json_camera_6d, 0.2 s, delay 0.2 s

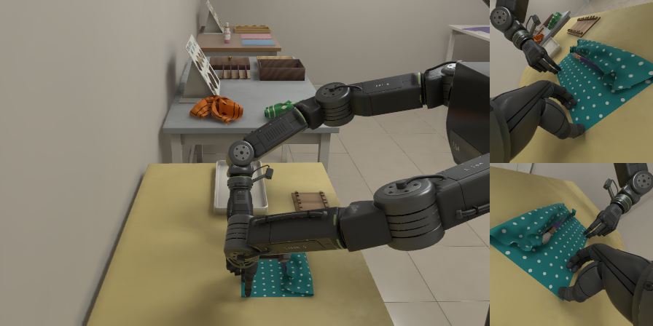R 2 182 1239, -1 92 39, 3 39 -92, 35, tips 12 15 105, 20 62 105, 5 63 105, -8 34 55, -18 33 50. L 6 260 1056, -1 92 39, 4 39 -92, 35, tips 13 -15 105, 20 -62 105, 5 -63 105, -8 -34 55, -18 -34 49. Base. Camera 663, 1 -92 -39
{"right": {"position": [0.002, 0.182, 1.239], "rotation": [0.999, -0.009, 0.034, 0.035, 0.391, -0.920], "gripper": 0.035, "thumb": [0.012, 0.015, 0.105], "index": [0.020, 0.062, 0.105], "middle": [0.005, 0.063, 0.105], "ring": [-0.008, 0.034, 0.055], "little": [-0.018, 0.033, 0.050]}, "left": {"position": [0.006, 0.260, 1.056], "rotation": [0.999, -0.006, 0.036, 0.036, 0.395, -0.918], "gripper": 0.035, "thumb": [0.013, -0.015, 0.105], "index": [0.020, -0.062, 0.105], "middle": [0.005, -0.063, 0.105], "ring": [-0.008, -0.034, 0.055], "little": [-0.018, -0.034, 0.049]}, "base": [0.000, 0.000, 0.000]}

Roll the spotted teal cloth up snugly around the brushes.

{"right": {"position": [0.002, 0.185, 1.241], "rotation": [0.999, -0.012, 0.033, 0.035, 0.389, -0.921], "gripper": 0.034, "thumb": [0.013, 0.016, 0.105], "index": [0.021, 0.062, 0.106], "middle": [0.006, 0.063, 0.105], "ring": [-0.008, 0.034, 0.055], "little": [-0.018, 0.033, 0.050]}, "left": {"position": [0.006, 0.263, 1.057], "rotation": [0.999, -0.008, 0.035, 0.036, 0.397, -0.917], "gripper": 0.034, "thumb": [0.013, -0.016, 0.105], "index": [0.020, -0.062, 0.105], "middle": [0.005, -0.063, 0.105], "ring": [-0.008, -0.034, 0.055], "little": [-0.019, -0.034, 0.049]}, "base": [0.000, 0.000, 0.000]}
